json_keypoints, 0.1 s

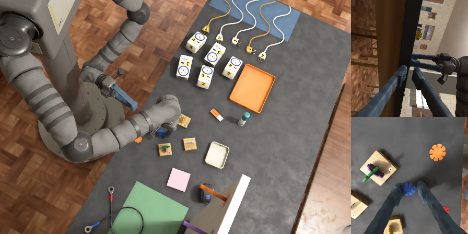R 535 -223 16, -5 1 -100, -97 22 5, 36. L 390 -136 1, 91 -42 0, 0 0 100, 13. Camera 592 -737 1390, -1 40 -92, 97 24 9
{"right": {"points": [540.8, -224.1, 136.3, 562.1, -228.6, 15.0, 507.7, -216.4, 17.9]}, "left": {"points": [281.3, -86.1, 1.0, 390.3, -136.3, 17.1, 390.2, -136.2, -16.0]}}

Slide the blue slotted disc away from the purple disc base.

{"right": {"points": [540.7, -224.0, 132.8, 562.0, -228.5, 11.5, 507.4, -216.3, 14.4]}, "left": {"points": [281.4, -86.1, 1.1, 390.4, -136.3, 17.1, 390.4, -136.2, -16.0]}}
